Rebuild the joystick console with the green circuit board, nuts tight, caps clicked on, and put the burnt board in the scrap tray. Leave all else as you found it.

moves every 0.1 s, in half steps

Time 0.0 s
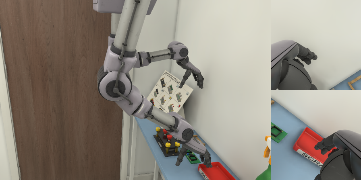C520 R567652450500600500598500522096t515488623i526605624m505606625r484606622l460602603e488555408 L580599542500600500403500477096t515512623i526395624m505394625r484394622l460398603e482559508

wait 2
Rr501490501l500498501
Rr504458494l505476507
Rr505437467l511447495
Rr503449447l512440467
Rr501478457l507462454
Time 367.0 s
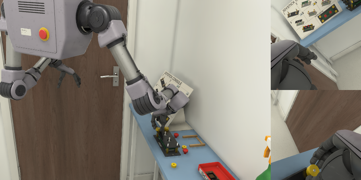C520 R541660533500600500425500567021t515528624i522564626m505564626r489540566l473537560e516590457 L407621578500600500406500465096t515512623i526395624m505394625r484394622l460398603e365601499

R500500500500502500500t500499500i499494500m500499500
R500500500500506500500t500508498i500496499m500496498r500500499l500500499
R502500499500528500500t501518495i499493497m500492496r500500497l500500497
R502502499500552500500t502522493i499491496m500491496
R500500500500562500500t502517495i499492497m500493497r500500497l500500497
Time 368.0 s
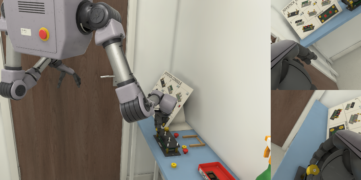C520 R541660534499600500497500600016t515531624i522562625m505562625r489540559l473538554e504591442 L407621578500600500406500465096t515512623i526395624m505394625r484394622l460398603e365601499

R498500501500566500500l500501498
R498500501499566498500
R498500501499564498500r500501498l500501499
R498500501499564498500
R498500501499566498500
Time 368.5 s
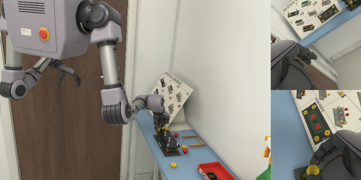C520 R541660534499600500555500583016t514531624i522562625m505562625r488542556l472539552e487597445 L407621578500600500406500465096t515512623i526395624m505394625r484394622l460398603e365601499

R499500503499566498500r500501499l500501499
R499500503499564498500
R499500503497564499500
R498500501498564501500t508522492i499489496
R500500500500500500500
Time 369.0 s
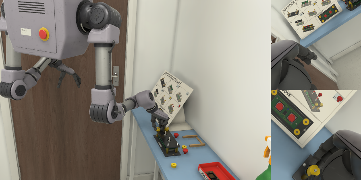C520 R541660534499600501593500538016t511531624i522561625m505563625r488543555l472540551e475601456 L407621578500600500406500465096t515512623i526395624m505394625r484394622l460398603e365601499

hold
hold
hold
hold
hold
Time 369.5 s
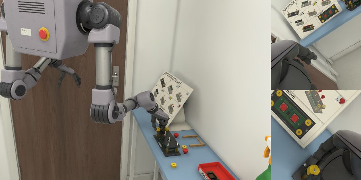C520 R541660534500600501587500549016t514531624i522561625m505563625r488543555l472540551e476601453 L407621577500600500406500465096t515512623i526395624m505394625r484394622l460398603e365601499

R498500501500512500500
R498498501497530499500
R498498501497542499500
R498500501500546500500t509522492
R500500500500546500500
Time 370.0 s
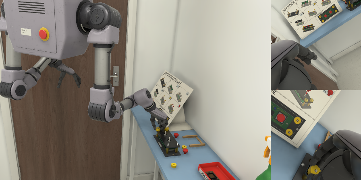C520 R541660535500600501598500520015t516532623i522560625m505564626r488543555l472540551e473602460 L407621578500600500406500465096t515512623i526395624m505394625r484394622l460398603e365601499

R499500498498544501500m500486494
R498500496497534499500t504520493i499491497m500485494
R498500496500486500500t499515494m500484493
hold
R498502492t497515494i499493497m500485494
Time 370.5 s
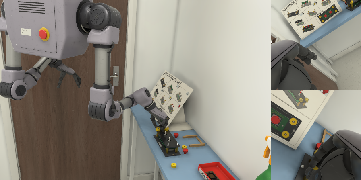C520 R541659536500600502599500514005t522540621i521556624m505563626r488543555l472540551e472602463 L407621578500600500406500465096t515512623i526395624m505394625r484394622l460398603e365601499

hold
Rt496513495
hold
R499500498500500500500
hold
R498502496
hold
R499500498500500500500
hold
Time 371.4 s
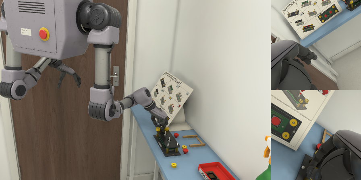C520 R541659536500600503599500513001t521542621i521554623m505563626r488543555l472540551e473602463 L407621578500600500406500465096t515512623i526395624m505394625r484394622l460398603e365601499

Rt497513495i500494498m500485494
hold
Ri500495499
Rt496505498i500501500m500491496r500499503l500499502
Rt495492502i501510502m500501498r500497506l500499504
Rt494482503i502517502m500508499r500498506l501497506
Rt494480503i501516502m500509499r500499506l500498507
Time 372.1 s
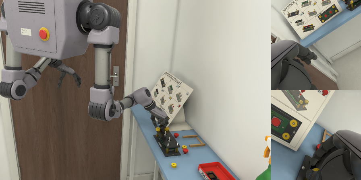C520 R541659536500600503599500514019t518532623i522566625m505567625r489540561l473538556e473602463 L407621578500600500406500465096t515512623i526395624m505394625r484394622l460398603e365601499

Rt495481502m500508500r500500506
Rt498492500m500503500
Rt500499500r500500502
R500498500t501502500m500499500
R498488496497498499500
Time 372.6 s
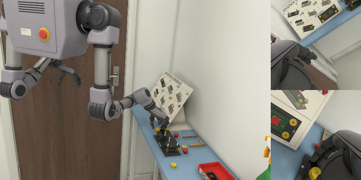C520 R541659536500600502599500514035t515521624i523572625m505572625r489540566l473537560e472602462 L407621578500600500406500465096t515512623i526395624m505394625r484394622l460398603e365601499

R499476489
R504462469498500501500t500501500
R512458444498498501500
R519470416
R524486395500496500500
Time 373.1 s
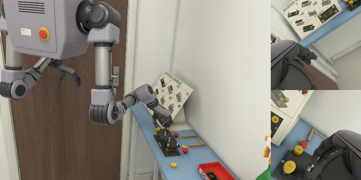C520 R544650521500600501599500516034t515522624i523572625m505571625r489540566l473537560e476600449 L407621578500600500406500465096t515512623i526395624m505394625r484394622l460398603e365601499

R524496391500496500500
R525500388498496501500
R525500392498496501500
R525500392500496500500
R523502389500494500500
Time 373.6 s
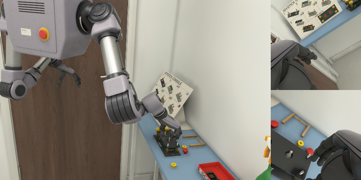C520 R550650491500600500598500520034t515522624i523572625m505571625r489540566l473537560e494578416 L407621577501600500406500465096t515512623i526395624m505394625r484394622l460398603e365601499

R523510396
R520528413497496499500
R515546434
R507552461
R502548481
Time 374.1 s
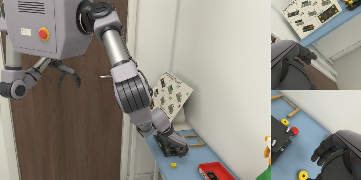C520 R554660472500600499597500522034t515522624i523572625m505571625r489540566l473537560e502564406 L407621578500600500406500465096t515512623i526395624m505394625r484394622l460398603e365601499

R502534495500498500500
R500518500
R500506500
R500502500
hold
hold
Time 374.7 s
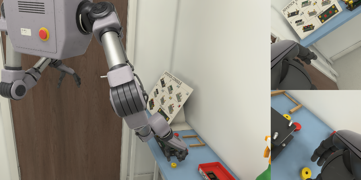C520 R554664472500600499597500523034t515522624i523572625m505571625r489540566l473537560e499568408 L407621578500600500406500465096t515512623i526395624m505394625r484394622l460398603e365601499

R501514502500502500500
R502528504
R500536504
R501534502
R500520500
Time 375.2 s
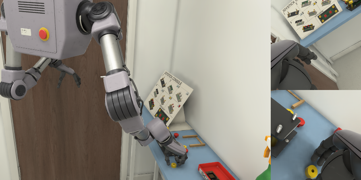C520 R555671473500600499597500523034t515522624i523572625m505571625r489540566l473537560e495574412 L407621578500600500406500465096t515512623i526395624m505394625r484394622l460398603e365601499

R500506500
hold
hold
Rt500502500i500498500m500499500
Rt500505500i500495500m500495500
hold
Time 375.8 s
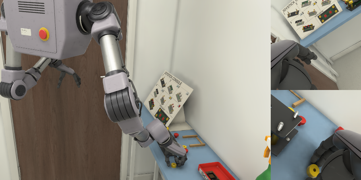C520 R555671473500600499597500523028t515525624i522568625m505569625r489540566l473537560e494575412 L407621578500600500406500465096t515512623i526395624m505394625r484394622l460398603e365601499

Rt500504500i500495500m500495500
Rt500504500i500495500m500495500
Rt500504500i499495500m500495500
Rt500504500i499494500m500495500
Rt500501500i500499500m500499500
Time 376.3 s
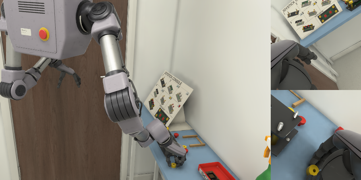C520 R555671473500600499597500523020t515528625i522563626m505563626r489540566l473537560e494575412 L407621578500600500406500465096t515512623i526395624m505394625r484394622l460398603e365601499

Rt501508497i500496498m500497498r500500499l500500499
Rt501516495i500494497m500494497r500500497l500500497
Rt502520494i499491497m500492497
R500488500t501518495m500492497r500500497l500500497
R503476505502496499500r500500497l500500498
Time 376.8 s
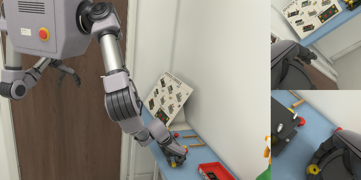C520 R554670473500600499597500523017t515531624i522563625m505563625r489540563l473537556e495574412 L407621578500600500406500465096t515512623i526395624m505394625r484394622l460398603e365601499

R518464527502478499500i499490497m500491496l500500498
R532456549501458502500r500500497l500500498
R538454561500444500500
R537454562500438500500r500501497l500501498
R530456559500436500500
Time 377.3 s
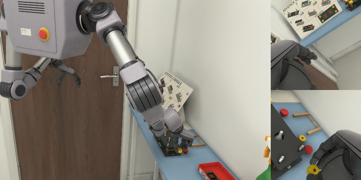C520 R563658487500600500577500564017t515531624i522563625m505563625r488541558l473538553e511565411 L407621578500600500406500465096t515512623i526395624m505394625r484394622l460398603e365601499

R524462551500436500500
R516472539500436500500r500501498l500501498
R508480532501434502500
R500488522500440500500
R493492517500446500500
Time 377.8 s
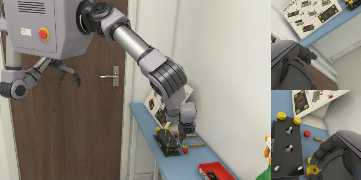C520 R566652496500600500529500596017t515531624i522563625m505563625r488542556l472539551e527554416 L407621578500600500406500465096t515512623i526395624m505394625r484394622l460398603e365601499

R488496508498452501500
R485496506498452501500
R486498503498454501500
R488498502498452501500
R491496505499446503500
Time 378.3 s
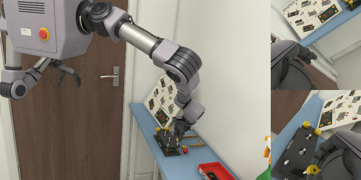C520 R562651497501600500484501599017t515531624i522562625m505563625r488542556l472539551e539544424 L407621578500600500406500465096t515512623i526395624m505394625r484394622l460398603e365601499

R493494504499442503500
R495494503499436503500
R498494501499434503500
R500494500499434503500
R500496500498432501500
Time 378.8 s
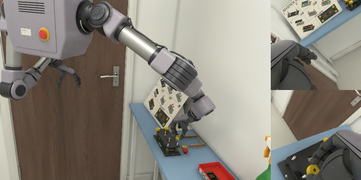C520 R562649498500600501431500572017t515531624i522562625m505563625r488542556l472539551e539554431 L407621578500600500406500465096t515512623i526395624m505394625r484394622l460398603e366601499

R501496502498434501500
R503496501498438501500
R504496498498448501500
R502498499498462501500
R502500499497482499500
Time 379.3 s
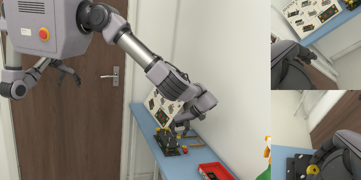C520 R562648498500600501406499533017t515531624i522562625m505563625r488542556l472539551e536566441 L407621578500600500406500465096t515512623i526395624m505394625r484394622l460398603e366601499

hold
hold
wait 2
R500502500
R500506500
R497510499
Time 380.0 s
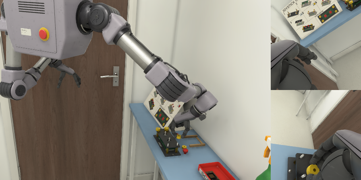C520 R563649498500600500405500532017t515531624i522562625m505563625r488542556l472539551e536567442 L407621578500600500406500465096t515512623i526395624m505394625r484394622l460398603e365601499

R497510499
R500510500
R500510500
R500510500
R500510500
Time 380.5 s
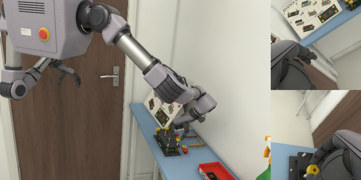C520 R562652498500600500405500532017t515531624i522562625m505563625r488542556l472539551e534569443 L407621578500600500406500465096t515512623i526395624m505394625r484394622l460398603e365601499

R500512500
R500512500
R500510500
R500510500
R500510500
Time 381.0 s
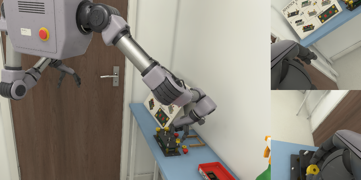C520 R562655498500600500405500532017t515531624i522562625m505563625r488542556l472539551e533572445 L407621578500600500406500465096t515512623i526395624m505394625r484394622l460398603e365601499

R500510500
R500508500
R500508500
R500508500
R500508500
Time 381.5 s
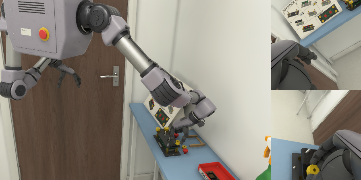C520 R562657498500600500405500532017t515531624i522562625m505563625r488542556l472539551e532574447 L407621578500600500406500465096t515512623i526395624m505394625r484394622l460398603e365601499

R500508500
R500510500
R500508500
hold
hold
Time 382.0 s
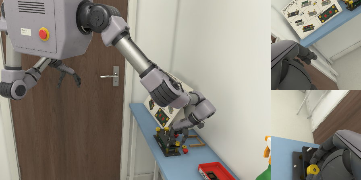C520 R562659498500600500405500532017t515531624i522562625m505563625r488542556l472539551e531575448 L407621578500600500406500465096t515512623i526395624m505394625r484394622l460398603e365601499

R499502498498516501500t502518494r500501500l500501500
R499500498498552501500
R497500499500578500500
R497500499500584500500
R498500501500584500500
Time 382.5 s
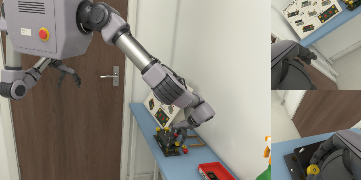C520 R562659498500600499432501573017t515531624i522562625m505563625r488543556l472540551e533567436 L407621578500600500406500465096t515512623i526395624m505394625r484394622l460398603e365601499

R499500498502586499500
R499500498502584499500
R499502498500574500500
R499502498502566499500
R499500498502562499500
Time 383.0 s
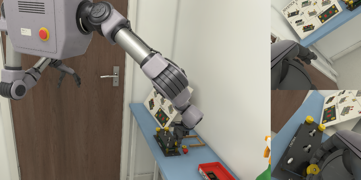C520 R562659498499600499498501600017t515531624i522563625m505563625r488543556l472540551e530558423 L407621578500600500406500465096t515512623i526395624m505394625r484394622l460398603e365601499

R497500499502558499500
R498500501502560499500
R498500501502560499500
R498500501499566498500
R498500501499574498500
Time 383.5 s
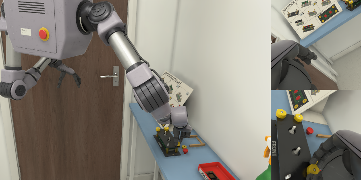C520 R562659498499600500551501586017t515531624i522563625m505563625r488543556l472540551e515568417 L407621578500600500406500465096t515512623i526395624m505394625r484394622l460398603e365601499

R498502501501584497500
R498502501502596499500
R501500502502608499500
R501500502499612498500
R501500502499612498500
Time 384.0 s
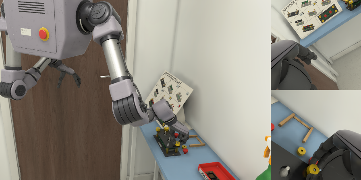C520 R562659499500600501599500511017t515531624i522563625m505563625r488543556l472540551e498586427 L407621578500600500406500465096t515512623i526395624m505394625r484394622l460398603e366601499

R501500502499612498500
R500500500498600501500
R498500501498556501500
hold
hold
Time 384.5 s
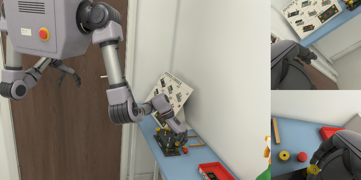C520 R562659499500600501585500447017t515531624i522563625m505563625r488543556l472540551e495595445 L407621578500600500406500465096t515512623i526395624m505394625r484394622l460398603e365601499

hold
Rt502512497i499493498m500494498
R498500501500498500500t501503500i500498500m500498500
Rt500499500i500501500m500501500
R498500501500490500500
R499502498500452500500t500499499i500501499m500501499
